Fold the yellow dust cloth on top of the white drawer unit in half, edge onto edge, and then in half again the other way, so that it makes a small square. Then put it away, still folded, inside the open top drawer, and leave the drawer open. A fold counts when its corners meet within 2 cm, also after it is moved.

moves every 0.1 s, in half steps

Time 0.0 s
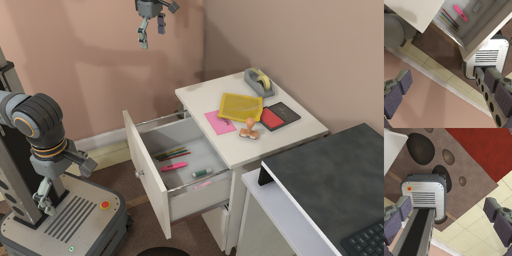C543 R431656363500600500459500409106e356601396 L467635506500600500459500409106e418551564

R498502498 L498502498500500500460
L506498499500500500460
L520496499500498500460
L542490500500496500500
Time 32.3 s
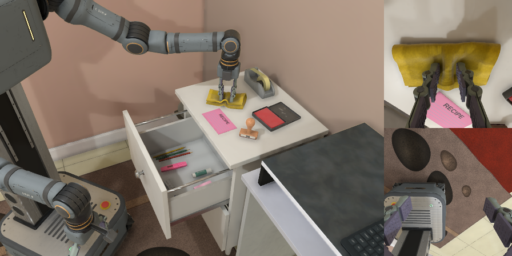C543 R431720363500600500459500409106e356665396 L533693506501600500597499475027e452637512

L496506501500500500490
hold
hold
L498506500500500502497
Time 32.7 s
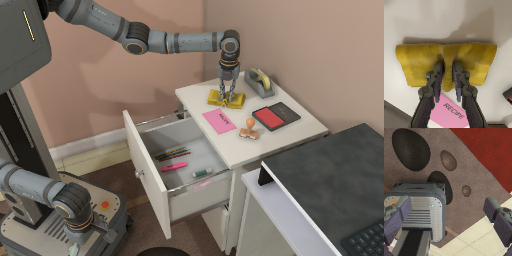C543 R431720363500600500459500409106e356665396 L533693506501600500597499475016e451637512

hold
hold
L498506500500500500500
hold
L498506500500500500493
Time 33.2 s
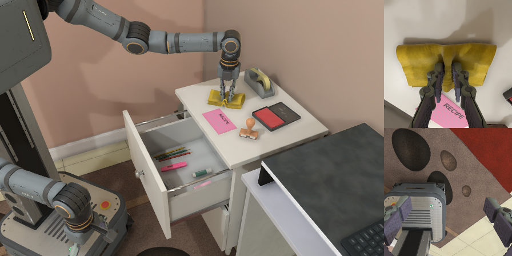C543 R431720363500600500459500409106e356665396 L533693506500600500597500475015e452636512

L498506500500500500493
L496506501500500500495
L496504501500500500495
hold
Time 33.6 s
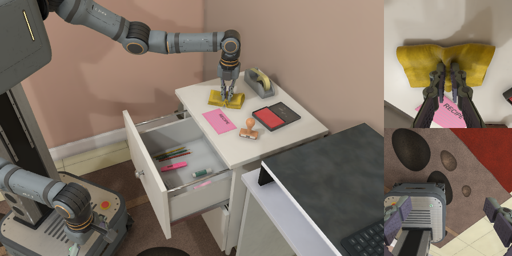C543 R431720363500600500459500409106e356665396 L533693506500600500597500475007e452637512

hold
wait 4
L498492500499500492500
L498476502496500484500
L500456502492500473500
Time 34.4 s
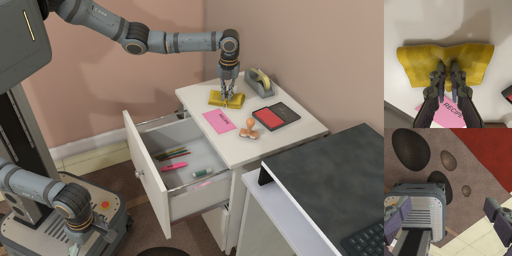C543 R431720363500600500459500409106e356665396 L533692506504600499597496475007e450638514

L505442503491500465500
L508436501490500459500
L512436500488500457500
L518440500488500455500
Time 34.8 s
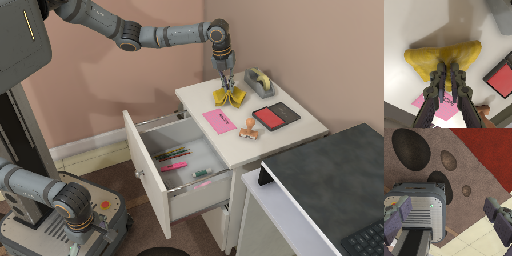C543 R431720363500600500459500409106e356665396 L534684506522598495594478476007e442641526

L524444499488500455500
L534450495488500455500
L541458492488502457500
L551470491488502457500
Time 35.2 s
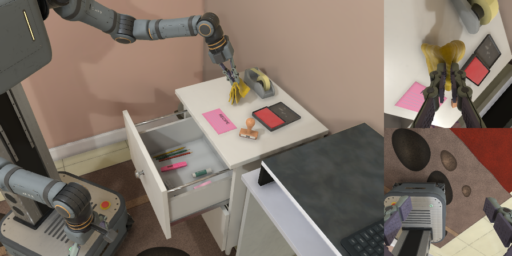C543 R431720363500600500459500409106e356665396 L540674506547587489585451478007e436639536

L551480491488500457500
L530498496489500465500
L501514504493500477500
L467528513
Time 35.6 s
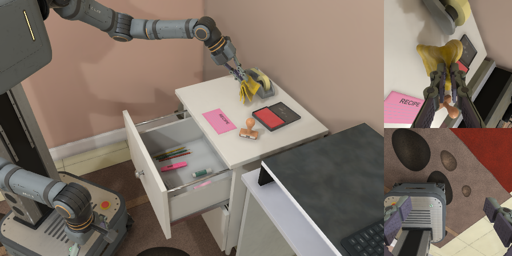C543 R431720363500600500459500409106e356665396 L546672505562577484574436481007e433639540

L444538516499500494500
L430540518
L426540518
L426538516
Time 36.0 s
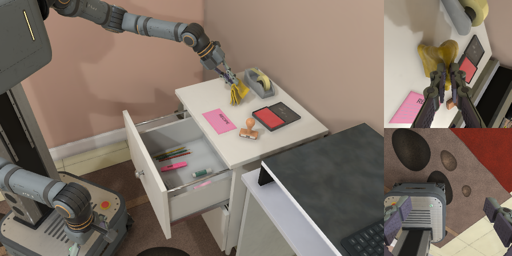C543 R431720363500600500459500409106e356665396 L536678508565574484572433481007e425634550

L429538516
L433540515
L439540512
L443540512
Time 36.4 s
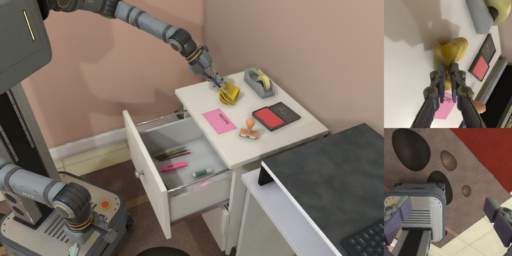C543 R431720363500600500459500409106e356665396 L527684511565574484572433481007e420624560

L449540509
L459536510
L467530507500500500519
L478518505
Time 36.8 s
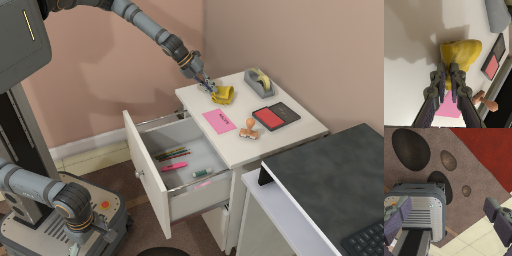C543 R431720363500600500459500409106e356665396 L519690512565574483572433481007e418618563

hold
hold
hold
hold
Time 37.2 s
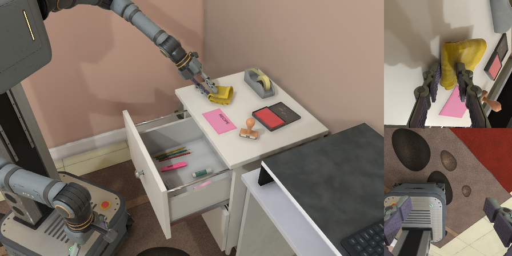C543 R431720363500600500459500409106e356665396 L517692513565574483572433482026e418617563

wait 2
L498500498502500500514
L490494499518500496500
L482486499535500493540
L480478499542500496540
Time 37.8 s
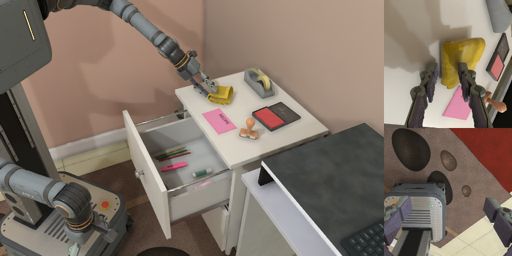C543 R431720363500600500459500409106e356665396 L516691513566574489571433476033e417618563

L486476500535498507540
L496480501518496526540
L506486501500494544540
L512488500488494556532
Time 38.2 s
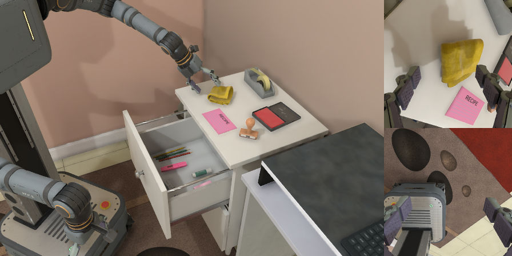C543 R431720363500600500459500409106e356665396 L515688513558581501577445469086e418624560

L516488498482494561500
L521490493486494558500
L529492488491496554500
L540496484499498551500
